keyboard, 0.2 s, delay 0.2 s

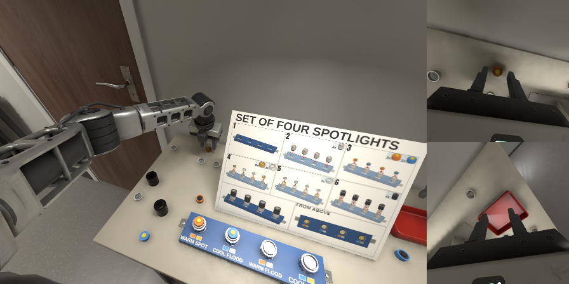R 587 413 230, 0 100 1, 67 1 -74, 44. L -20 472 504, 7 98 19, 95 0 -32, 42. Base. Camera 507, 0 67 74, 100 0 0

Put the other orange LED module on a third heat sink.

L> f1
